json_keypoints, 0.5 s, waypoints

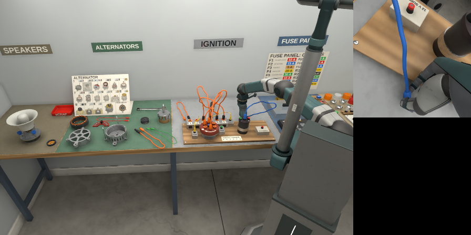R 383 567 886, 48 22 -85, -72 -46 -52, 4, tips 15 33 125, 15 60 126, 6 43 74. Base. Camera -979 8 1895, 61 53 -58, 65 -76 -2
{"arm": {"points": [325.3, 541.1, 988.1, 391.4, 572.7, 892.3, 373.9, 561.6, 879.6], "thumb": [15.1, 32.6, 124.6], "index": [15.4, 60.3, 125.9], "middle": [6.0, 43.4, 74.4]}, "base": [0.0, 0.0, 0.000]}

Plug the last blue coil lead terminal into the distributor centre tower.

{"arm": {"points": [325.4, 541.4, 988.0, 389.8, 572.0, 891.0, 375.4, 562.9, 880.6], "thumb": [19.3, 65.2, 109.8], "index": [21.4, 28.8, 109.0], "middle": [6.1, 43.6, 69.4]}, "base": [0.1, 0.0, 0.000]}
